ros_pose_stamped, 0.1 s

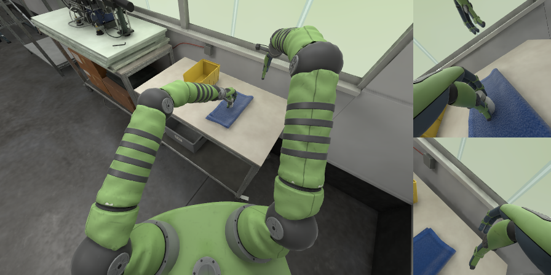R 806 -459 985, 0 0 -100, 88 -48 0, 64, tips 15 1 145, 23 80 143, 6 80 144. L 758 -265 824, 20 -21 -96, -67 69 -29, 33, tips 15 -19 147, 23 -67 144, 6 -68 144. Camera 46 -12 1520, 56 -8 -82, -14 -99 0
right_pose: {position: {x: 0.8056, y: -0.4589, z: 0.9848}, orientation: {x: -0.861, y: -0.509, z: 0.002, w: 0.000}}
right_gripper: {position: 0.0643}
right_thumb: {thumb_x: 0.0152, thumb_y: 0.0008, thumb_z: 0.1452}
right_index: {index_x: 0.0228, index_y: 0.0799, index_z: 0.1434}
right_middle: {middle_x: 0.0061, middle_y: 0.0804, middle_z: 0.1435}
left_pose: {position: {x: 0.7581, y: -0.2652, z: 0.8235}, orientation: {x: -0.372, y: 0.916, z: -0.137, w: 0.055}}
left_gripper: {position: 0.0334}
left_thumb: {thumb_x: 0.0149, thumb_y: -0.0191, thumb_z: 0.1473}
left_index: {index_x: 0.0229, index_y: -0.0673, index_z: 0.1436}
left_middle: {middle_x: 0.0061, middle_y: -0.0678, middle_z: 0.1438}

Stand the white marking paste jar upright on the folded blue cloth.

right_pose: {position: {x: 0.8054, y: -0.4590, z: 0.9849}, orientation: {x: -0.861, y: -0.509, z: 0.002, w: 0.000}}
right_gripper: {position: 0.0644}
right_thumb: {thumb_x: 0.0152, thumb_y: 0.0015, thumb_z: 0.1445}
right_index: {index_x: 0.0227, index_y: 0.0800, index_z: 0.1434}
right_middle: {middle_x: 0.0060, middle_y: 0.0801, middle_z: 0.1435}
left_pose: {position: {x: 0.7588, y: -0.2660, z: 0.8173}, orientation: {x: -0.372, y: 0.916, z: -0.137, w: 0.055}}
left_gripper: {position: 0.0189}
left_thumb: {thumb_x: 0.0160, thumb_y: -0.0363, thumb_z: 0.1476}
left_index: {index_x: 0.0212, index_y: -0.0545, index_z: 0.1396}
left_middle: {middle_x: 0.0061, middle_y: -0.0603, middle_z: 0.1415}
